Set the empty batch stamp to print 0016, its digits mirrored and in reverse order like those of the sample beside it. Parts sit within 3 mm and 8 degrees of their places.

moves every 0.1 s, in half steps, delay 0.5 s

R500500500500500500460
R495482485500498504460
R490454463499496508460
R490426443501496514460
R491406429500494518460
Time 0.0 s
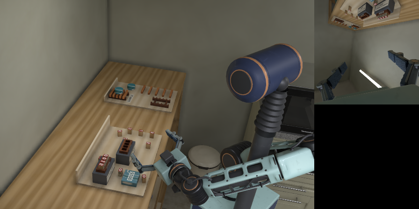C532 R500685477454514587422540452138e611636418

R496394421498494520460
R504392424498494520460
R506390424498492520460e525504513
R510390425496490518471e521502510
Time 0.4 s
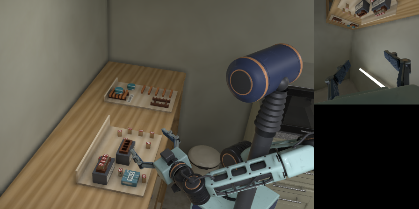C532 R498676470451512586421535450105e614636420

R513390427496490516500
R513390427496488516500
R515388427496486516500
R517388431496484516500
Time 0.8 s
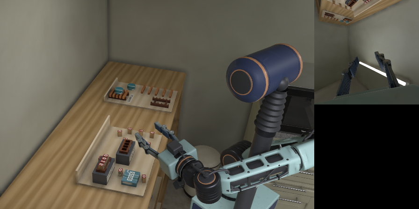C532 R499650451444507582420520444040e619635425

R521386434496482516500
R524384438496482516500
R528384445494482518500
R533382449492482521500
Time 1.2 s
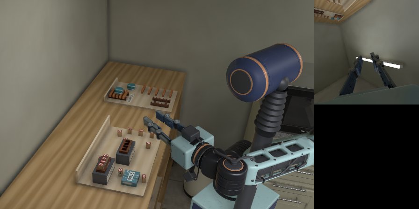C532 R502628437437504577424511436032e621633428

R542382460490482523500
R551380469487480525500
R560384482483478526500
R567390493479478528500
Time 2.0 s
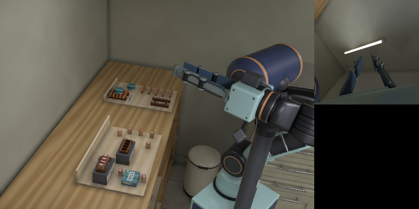C532 R519577416417494556446480418032e622627437

R556472600454476495500
R528502615453480483500
R500532619457486471500
R478554616459492466500
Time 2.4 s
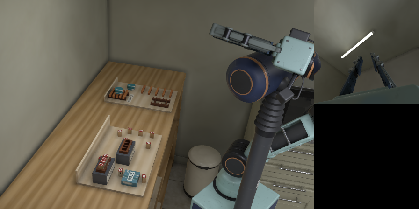C532 R539555424408494540469448420032e626624449

R465566607466498462500
R456576600470500459500
R448584593472504457500
R445586591474508459500
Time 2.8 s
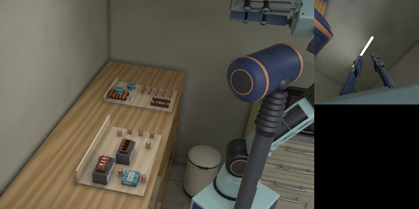C532 R544556450405519523470428437032e628619471

R441586584476508459500
R440588580476510461500
R438588578478512464500
R440588574479514466500
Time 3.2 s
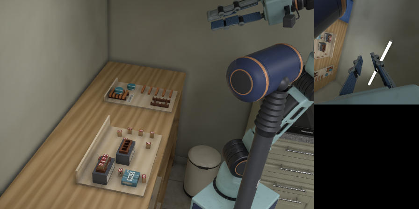C532 R533573471416552515448428454032e623616484

R440590572481516466500
R441592570483518468500
R439594570483518472500
R441594568484518476500
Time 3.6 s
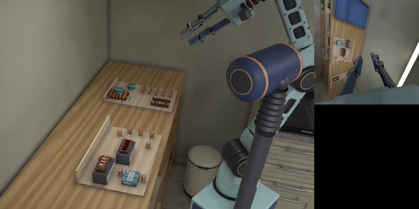C532 R521590487433573509428438469032e614612489

R443598567486520476500
R441600564490520479500
R441600564492520481500
R443600563493520485500
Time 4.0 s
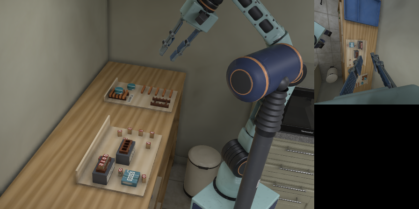C532 R505613504456590503411456488032e602609488

R445602563495520487500
R446602561497518490500
R444602561497514492500
R442604560499512492500e404518494
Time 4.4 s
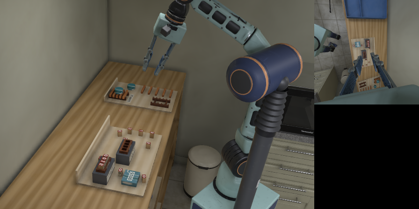C532 R494632516470595500405470503032e586606485

R442604556499510494500e406524498
R443606550498508496500e409530509
R445610551496506498500e414536517
R443614546494504499500e415542524
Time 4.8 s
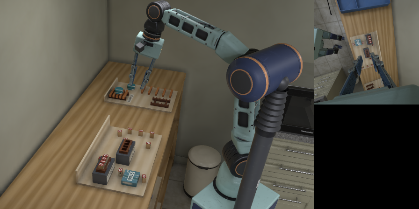C532 R481655530479598499404480517032e566608483

R446616539494504499500
R450616533492502497500
R455622526488500497500
R460624518486500499500e435560542
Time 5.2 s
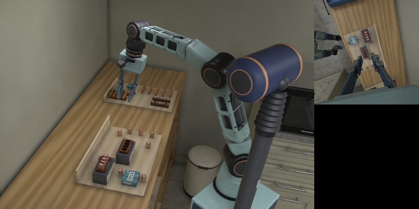C532 R469678542484599498404485524032e545614485

R465626507484498498500e439564542
R468628497482498498500e445568547
R473624491480498498500e453570547
R479612488480498498500
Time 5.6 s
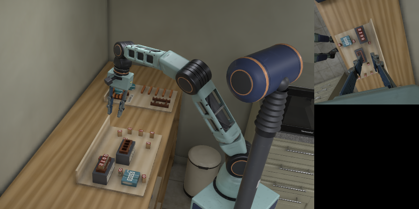C532 R458705549487599490404490527032e527626493

R485586484484500500500
R491558487488500501500
R497532492492500501500
R498514498
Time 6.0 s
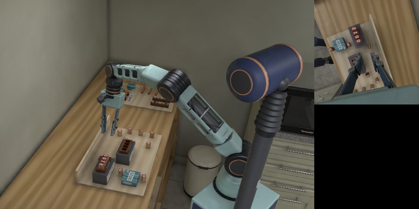C532 R451732550490597477404497527032e514642503

hold
hold
R500498500
R496494502
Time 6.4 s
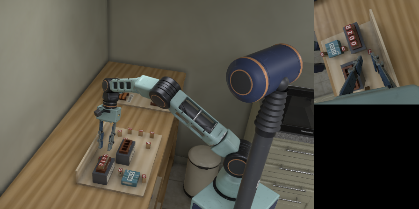C532 R449747547491594467404500527032e510651510

R490492503500498502500
R484510500
R482530496500498502500
R486532495
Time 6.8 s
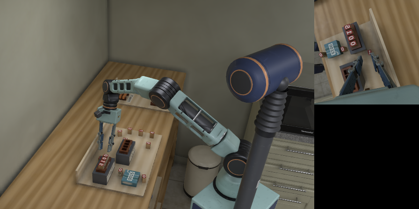C532 R449747547491594467404500527032e510651510

R494522495
hold
hold
hold
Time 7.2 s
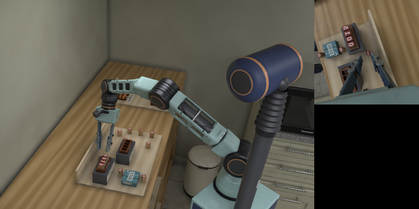C532 R446749547490594467403499526032e509653511

R498512498
R497524494e493510493
R497530494500502500500e491512493
R499526494e492510495
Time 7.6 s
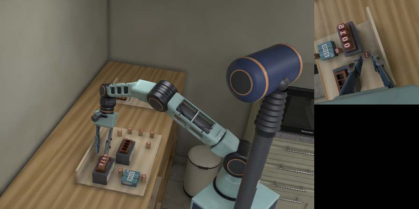C532 R445752546490594467403499525032e508655511

R498518496
R498510498
R500504500
hold
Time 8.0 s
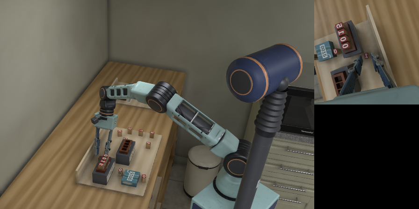C532 R444756545490594467403499526032e507656510

R500500500
hold
R500500500500500500475
hold
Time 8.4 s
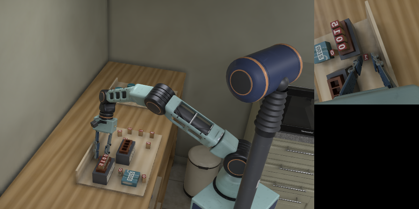C532 R444759545490594467404499526032e506658510

hold
hold
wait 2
R500496500
R504480504500502500500
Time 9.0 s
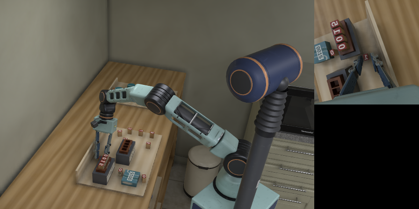C532 R444759545490594467404499526015e506658510

R507460511500510500500
R518442516500534500500
R528434517500560500500
R539436514500576500500e541418456
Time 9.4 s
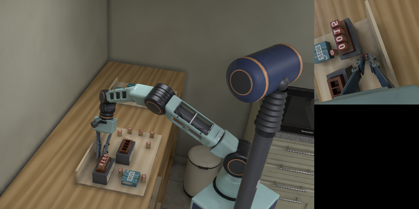C532 R444759545490594467404499526015e507657510

R543450512500580500500e539426448
R547462511498582498500e542432444
R553470509498584498500e544440444
R558478508500582498500e544448442
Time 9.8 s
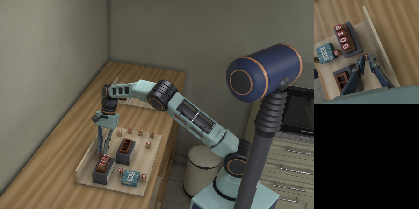C532 R447749548483594469410498544015e512646507

R562484506500580498500e542454442
R564496506500570498500e535466453
R558508508500556500500e526478466
R538516506498534500500
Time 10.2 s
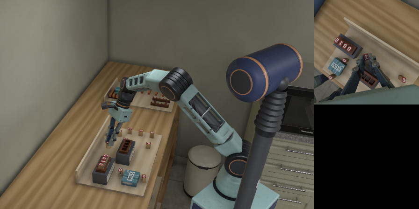C532 R457739550468593483452499588015e522631495

R516518504498514498500
R506512503
hold
R500500500502500500500
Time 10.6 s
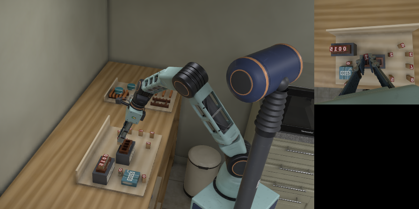C532 R472737552464593504512500599015e530623485

hold
R500500500500500500500
R500500500
R498504498502500498500
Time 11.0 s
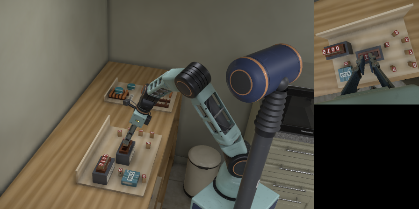C532 R474739553465594506518501598015e530623485

R494506495504502498500
R496506498504502498500
R498506500
R500508500
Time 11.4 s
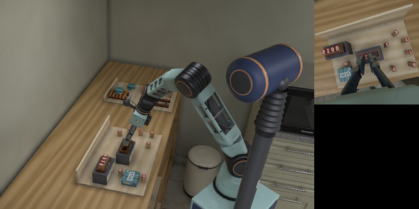C532 R474739553465593506519500598015e530623485

R500510500
R500510500
R500510500
R500510500
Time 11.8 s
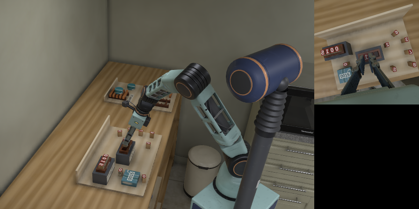C532 R474741552466594509519498598015e529624483

R500510500
R500508500
R500506500
hold
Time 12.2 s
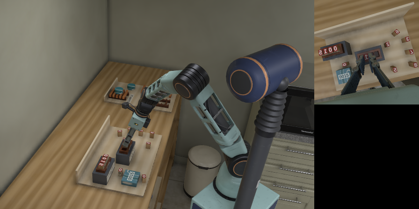C532 R474743553466594509519498598015e528624484

hold
R500502500500500500523
hold
hold
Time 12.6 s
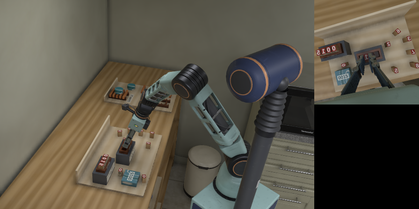C532 R474745553466594509519498598015e528625485

hold
hold
hold
R502490496
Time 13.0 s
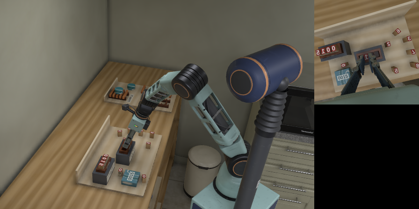C532 R474745553466594509520498598022e528625485

R507472489
R507468471498498498500
R502478442
R492502419496498496500e517488455
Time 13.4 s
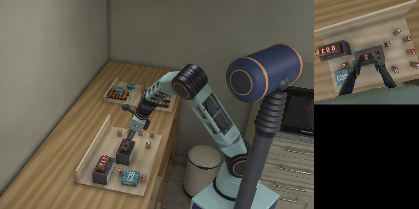C532 R474745553466594509519498598038e528625485

R485528406497496494500e496502455
R483544412497496494500e488510463
R485548428496498496500e482514476
R493544453e481514488
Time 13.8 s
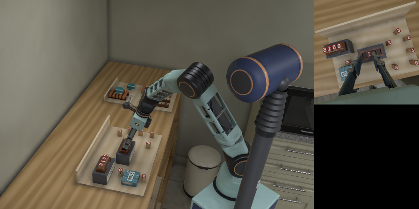C532 R475740546467594508519498598038e533621480

R496530478
R499518490498498500500
R500508498
hold
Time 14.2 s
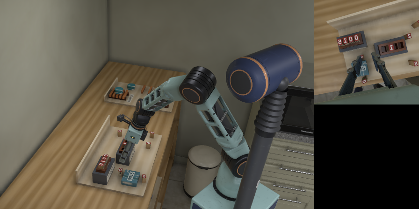C532 R472748527471595505516500599038e531622472

hold
hold
R498510498
R498522498502500500500
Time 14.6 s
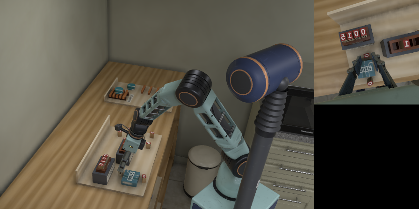C532 R472752524471596504516501599038e529623472

R498528500
R500524500
R500518500
R500510500
R498504498
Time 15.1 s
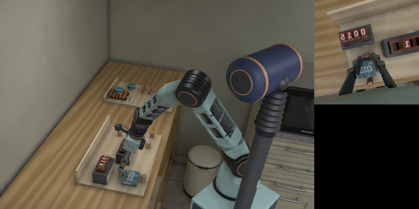C532 R471754523471596504515501599038e528624473

hold
R500500500
hold
R500500500500500500473
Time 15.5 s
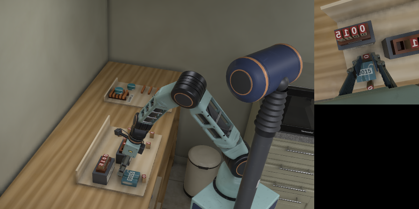C532 R471759524471596505516500599038e526626474

R500500500
hold
hold
hold
hold
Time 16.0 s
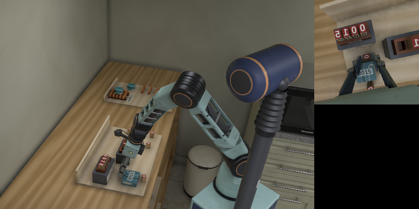C532 R471759523471596505516500599038e526626474

R500496500
R500474502500498500500
R501444506500490500500
R502416520498464500500e539472508
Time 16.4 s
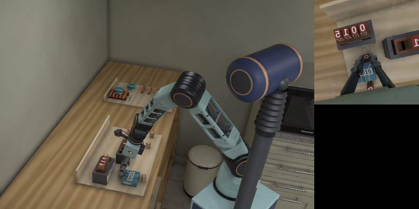C532 R471759523471596505516500599021e526626474

R504402539498438498500
R506410557498420498500
R509426571498408498500
R508446581498404500500e472524580
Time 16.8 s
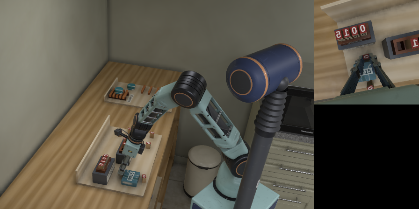C532 R471755524471595504514500599021e529623473

R505462587498406500500e457540582
R505484589498410500500e454554592
R509504593498414500500e456564596
R506534575498430502500e462564581
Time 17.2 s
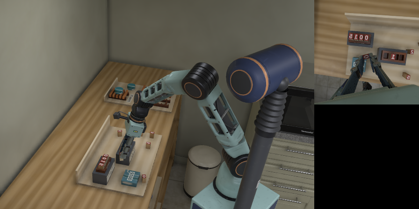C532 R472735533473596490465500594021e534620484

R501556546500452502500e470556555
R498552518502474502500e481534526
R498536502
R500518498
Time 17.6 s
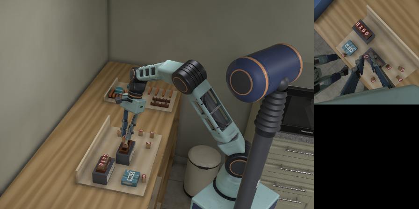C532 R473728555489596473409501542021e524631504

R500506498500500500500
hold
hold
hold
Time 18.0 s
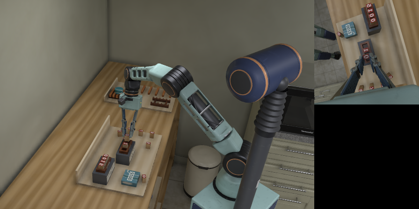C532 R473739561494596471402500519021e520640512

R496502498
R494504495502498498500
R494504495
R498506498
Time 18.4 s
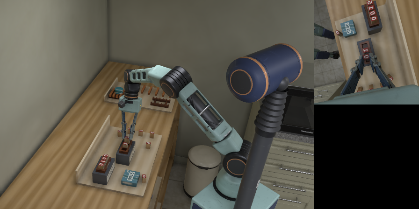C532 R473739561494596471402500519021e519640512

R502508500
R502510502
R500510500
R498512500
R500510500
